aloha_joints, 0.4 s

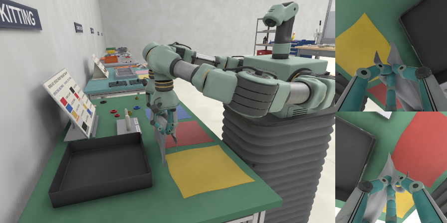R joints 107 19 -94 83 -113 114 29, 537 -71 165, 0 0 -100, -100 5 0, 1, tips 0 -7 147, 6 6 148, -9 5 145. L joints 100 22 -83 83 -127 127 14, 544 105 161, 0 0 -100, 100 -5 0, 4, tips 0 11 144, 6 -3 143, -10 -6 142. Torso joints 314. Base. Camera 682 722 481, -21 -91 -37, -97 25 -5
[1.746, 0.390, -1.456, 1.447, -2.219, 2.214, 0.244, 0.03, 0.000, 0.011, 0.144, 0.006, -0.003, 0.143, -0.010, -0.006, 0.142, 1.861, 0.337, -1.633, 1.451, -1.971, 1.998, 0.505, 0.01, 0.000, -0.007, 0.147, 0.006, 0.006, 0.148, -0.009, 0.005, 0.145, 0.314, 0.000, 0.000, 0.000]

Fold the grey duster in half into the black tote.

[1.748, 0.387, -1.456, 1.447, -2.220, 2.215, 0.246, 0.00, 0.000, 0.000, 0.138, -0.009, 0.005, 0.133, 0.001, 0.000, 0.136, 1.860, 0.342, -1.632, 1.455, -1.971, 1.998, 0.505, 0.07, 0.000, 0.011, 0.137, -0.016, -0.009, 0.131, 0.009, -0.005, 0.133, 0.314, 0.005, 0.025, 0.000]
